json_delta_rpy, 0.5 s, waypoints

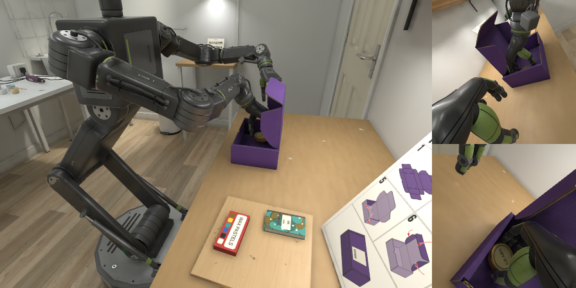R 488 132 810, 1 -1 -100, 99 16 1, 51, tips 15 15 124, 21 80 125, 4 81 125, -13 74 122, -27 76 109. L 489 318 885, 9 -19 -98, -43 88 -21, 63, tips 15 -8 124, 23 -86 125, 6 -86 125, -10 -40 67, -21 -39 60. Base. Camera 545 -741 1241, -23 84 -48, 97 26 -1

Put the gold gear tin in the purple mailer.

{"right": {"position": {"x": 0.3, "y": -0.9, "z": -10.1}, "rotation": {"roll": 0.2, "pitch": 0.0, "yaw": 0.0}, "grip": 0.60, "thumb": {"thumb_x": -0.1, "thumb_y": -4.9, "thumb_z": 0.1}, "index": {"index_x": -0.2, "index_y": 4.5, "index_z": -0.1}, "middle": {"middle_x": 0.2, "middle_y": 4.4, "middle_z": 0.0}, "ring": {"ring_x": 0.0, "ring_y": 5.1, "ring_z": 0.0}, "little": {"little_x": 0.0, "little_y": 5.1, "little_z": 0.0}}, "left": {"position": {"x": 0.2, "y": 0.4, "z": 0.0}, "thumb": {"thumb_x": -0.7, "thumb_y": 0.4, "thumb_z": 0.0}, "index": {"index_x": 0.0, "index_y": -0.7, "index_z": 0.0}, "middle": {"middle_x": 0.0, "middle_y": -0.3, "middle_z": 0.0}, "ring": {"ring_x": 0.2, "ring_y": 0.0, "ring_z": -0.5}, "little": {"little_x": 0.6, "little_y": 0.2, "little_z": -0.2}}, "base": {"forward": 0.1, "left": 0.1, "turn_left": 0.0}}
